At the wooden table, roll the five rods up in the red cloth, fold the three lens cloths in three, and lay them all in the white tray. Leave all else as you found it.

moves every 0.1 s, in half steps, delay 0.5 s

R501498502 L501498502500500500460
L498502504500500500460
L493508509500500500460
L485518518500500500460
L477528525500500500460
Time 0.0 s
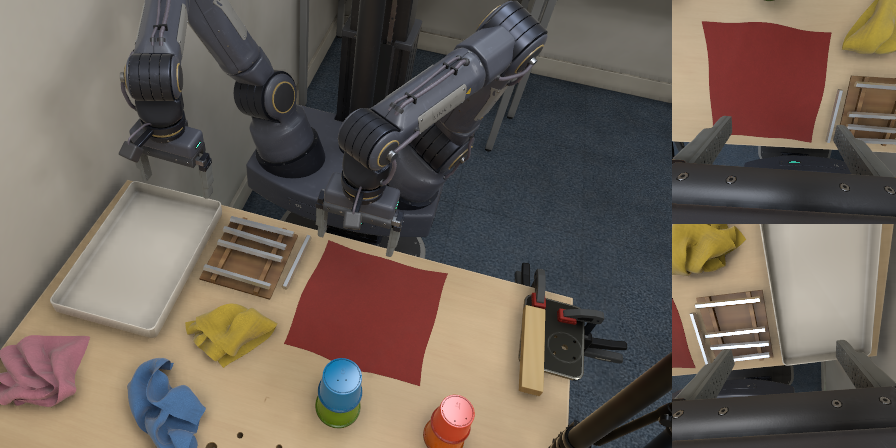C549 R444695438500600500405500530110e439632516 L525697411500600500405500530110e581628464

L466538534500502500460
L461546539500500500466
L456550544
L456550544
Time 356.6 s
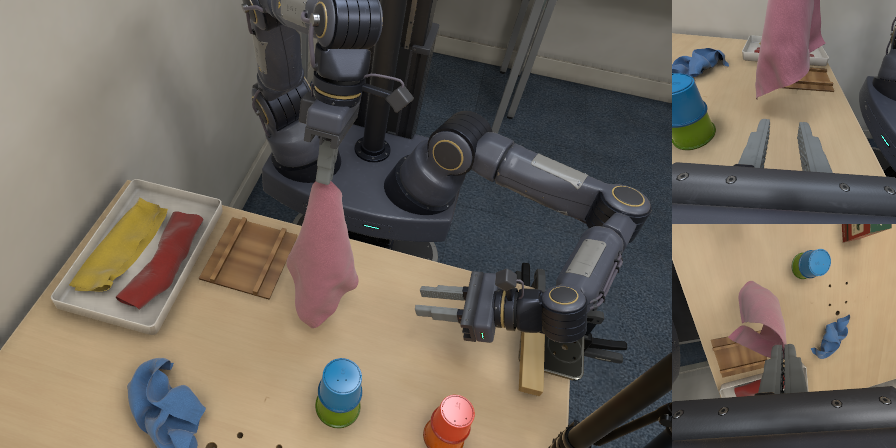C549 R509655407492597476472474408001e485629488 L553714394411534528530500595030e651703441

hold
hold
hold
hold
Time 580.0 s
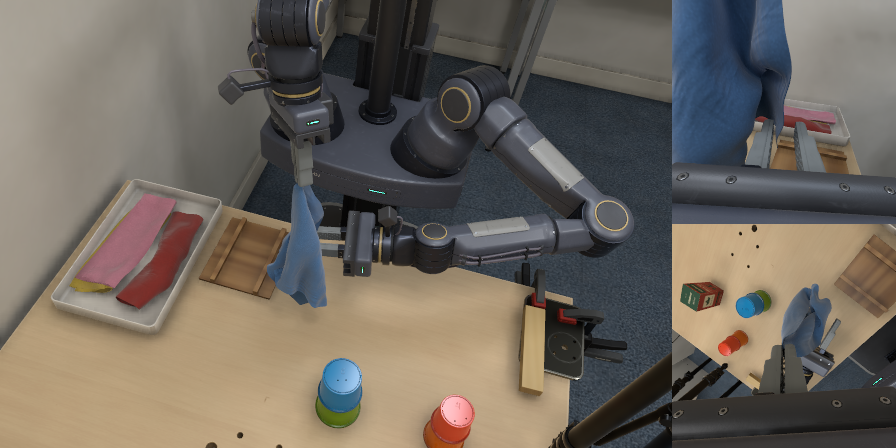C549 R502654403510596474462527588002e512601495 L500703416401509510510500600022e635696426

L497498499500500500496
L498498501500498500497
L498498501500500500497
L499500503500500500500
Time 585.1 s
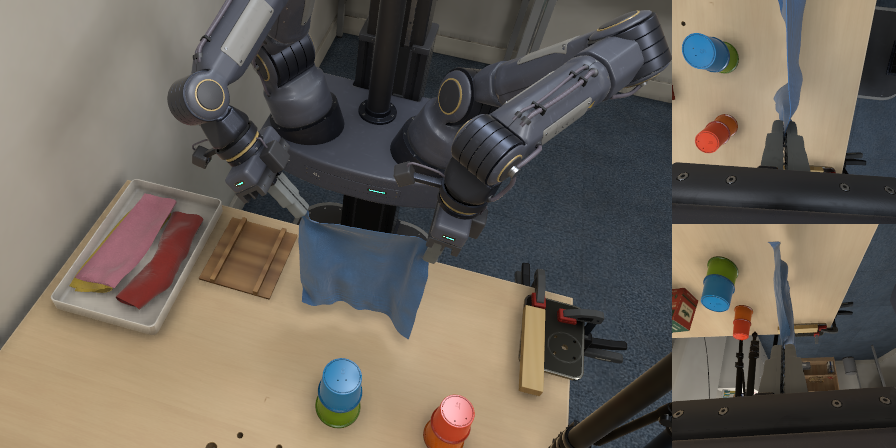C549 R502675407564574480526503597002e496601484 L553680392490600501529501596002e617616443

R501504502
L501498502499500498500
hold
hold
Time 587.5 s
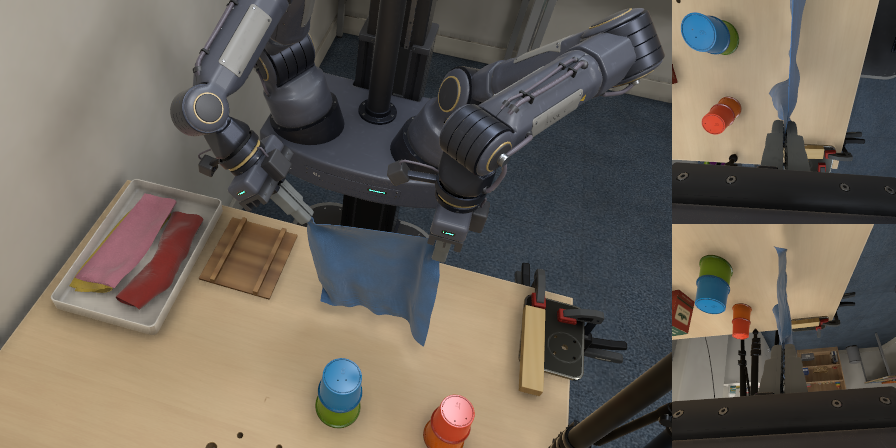C549 R504677407567571479529500596002e496602482 L555677391500600499530501596002e615615442

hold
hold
R500500500 L499498498
R500500496 L499498494
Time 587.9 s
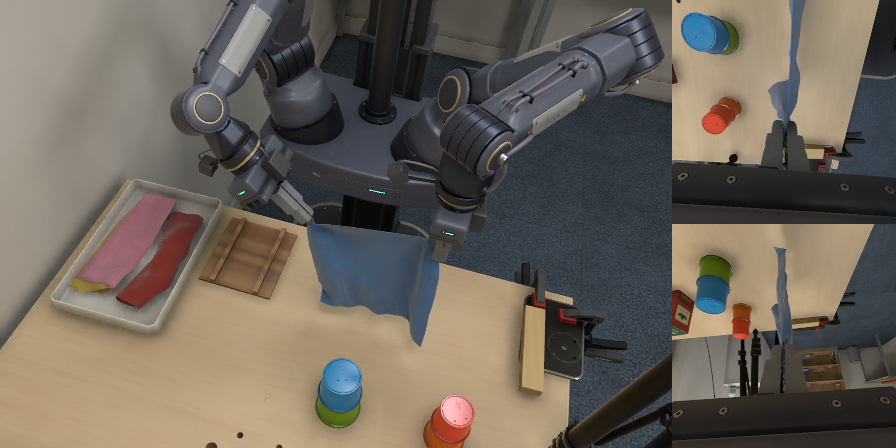C549 R504677407567571479529500596002e496602482 L555677391500600499530501596002e615615442

R497500488 L497500488
R496500481 L497502483
R495500475 L496504477
R494502471 L494504471
R493502465 L493504465
R494504462 L494504462
R492508463498502501500 L494508462497500499500
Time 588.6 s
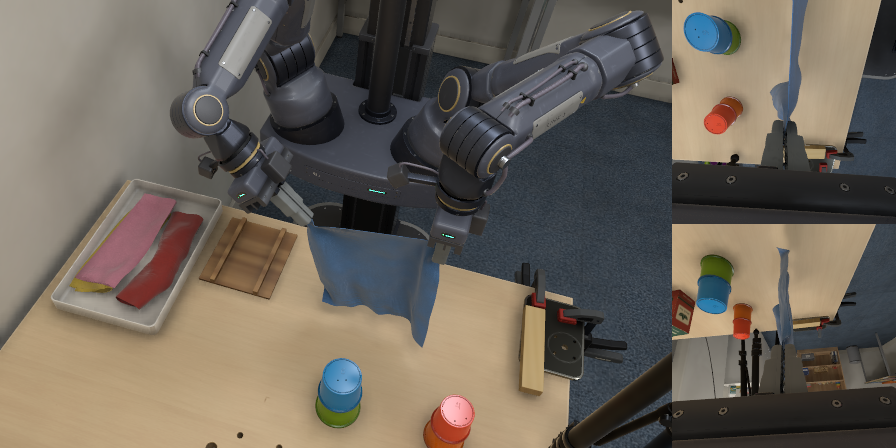C549 R504678404567571480529500596002e496603480 L555678388500600499530501595002e614617440

R493512465497502502500e506526466 L492514463496500500500e490526471
R492518467496502505500 L491520468
R492526475 L491526473497500502500
R495530491498500504500 L496530489495500503500
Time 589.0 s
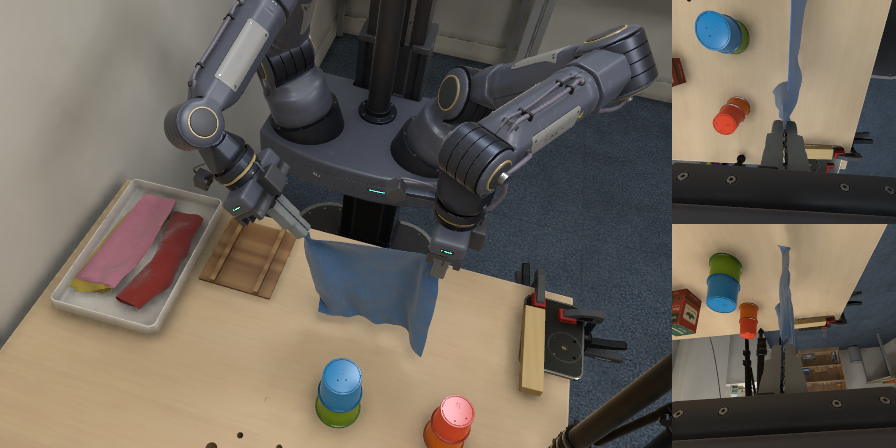C549 R503678398567571480529500596002e495607474 L554679382500600500530500596002e611620434

R500534507496500505500 L501534506
R506532522496502505500 L506532522496500500500
R508528530498502504500 L508526530496500500500
R510524536498500504500 L510524533
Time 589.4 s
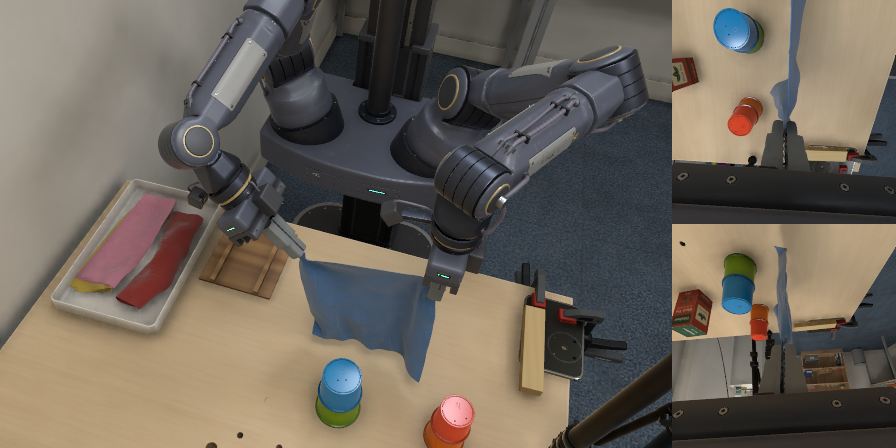C549 R501682390565572478530502595002e496611468 L552683374500600498530502595002e609625429

R511522538499500505500 L511522538497500502500
R511520538499500505500 L511520538
R510520536498500504500e515490517 L511518538497502502500
R510520536498500504500e515492517 L510518536
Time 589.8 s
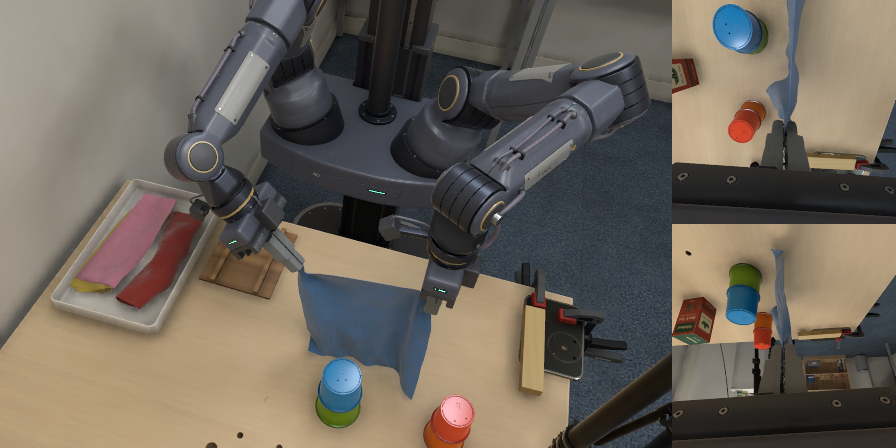C549 R502689391564573476530505595002e497611469 L553690375499600495530505595002e612624431

R511518538498500504500e514490520 L511520538496500500500
R511518538498500504500 L511520538
R510520536498500504500 L511520538497500502500
R510522533498500504500 L509518534497500502500
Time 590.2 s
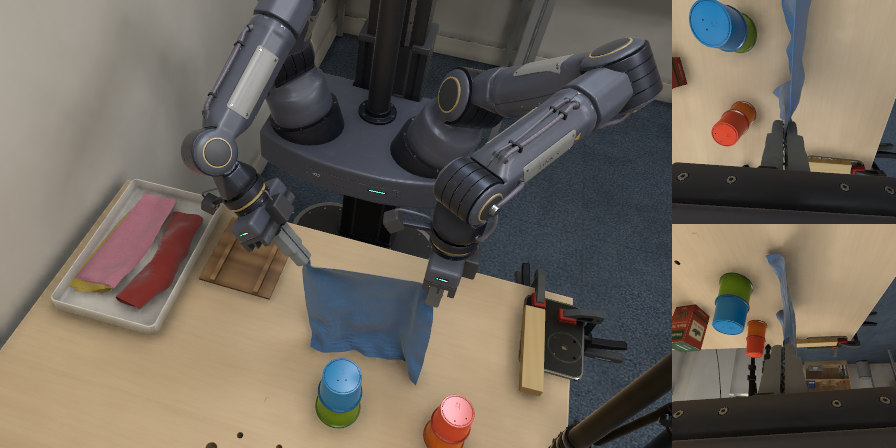C549 R504693399561575475530507595002e500608473 L555694382498600492530508595002e616621436

R509520532498502504500 L509518532e512494516
R506514526498502504500 L506514526497500499500e511498510
R503512521498500504500 L505512520498500501500e508498509
R502508515498500504500 L504508514
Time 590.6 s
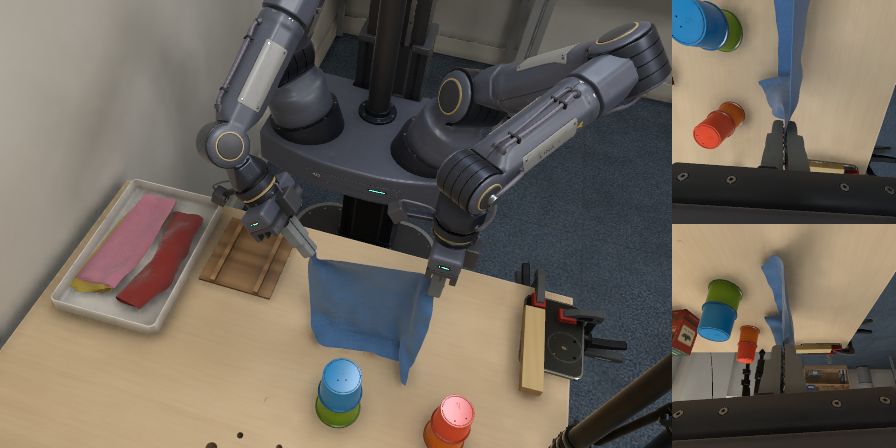C549 R507698406559576473530510595002e502606477 L557699390497599490530511595002e619618442

R502506511 L503506510498500501500
R501502506
hold
hold
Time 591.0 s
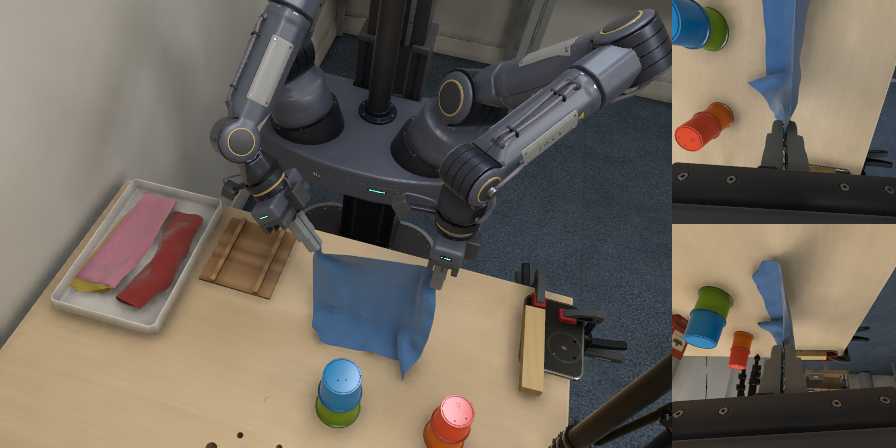C549 R508702412557577471530512594002e503604480 L559703396496599488529513595002e621617445

hold
hold
hold
hold
